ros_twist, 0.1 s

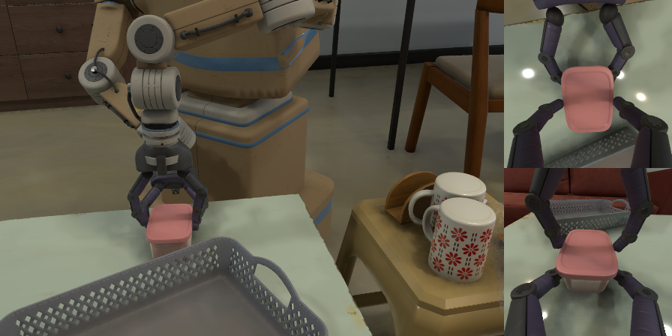R 498 210 25, 74 56 -38, 61 -80 0, 62, tips 0 -41 146, 0 37 147. L 522 229 61, 0 0 -100, -59 80 0, 75, tips 0 47 146, 0 -45 146. Camera 1037 739 519, -75 -49 -45, -54 84 -1

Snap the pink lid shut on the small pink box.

right_twist: {linear: {x: 0.000, y: 0.000, z: 0.000}, angular: {x: 0.00, y: 0.00, z: 0.00}}
right_gripper: {position: 0.047}
right_thumb: {thumb_x: 0.000, thumb_y: 0.000, thumb_z: 0.000}
right_index: {index_x: 0.000, index_y: 0.000, index_z: 0.000}
left_twist: {linear: {x: 0.003, y: 0.002, z: -0.007}, angular: {x: 0.00, y: 0.00, z: 0.00}}
left_gripper: {position: 0.060}
left_thumb: {thumb_x: 0.000, thumb_y: 0.000, thumb_z: 0.000}
left_index: {index_x: 0.000, index_y: 0.000, index_z: 0.000}
